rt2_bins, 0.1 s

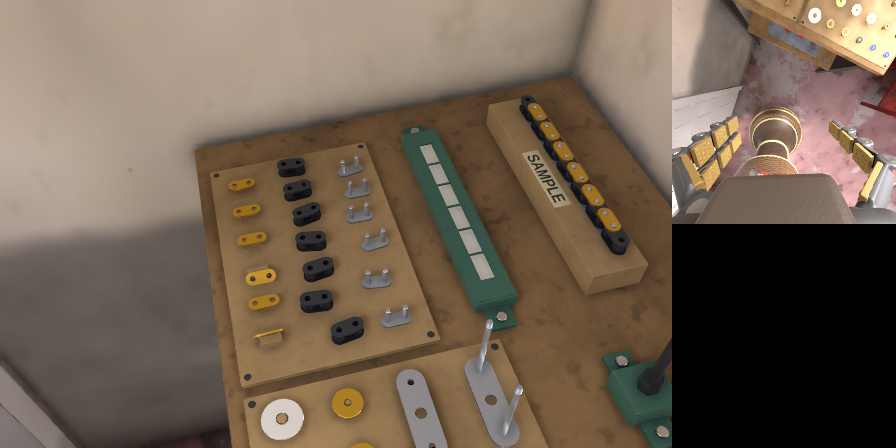R 487 -106 989, 0 0 -100, 0 -100 0, 132. Base. Camera 630 -418 1281, 37 53 -76, 78 -63 -6

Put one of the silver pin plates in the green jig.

0 128 128 128 128 128 128 0 138 128 128
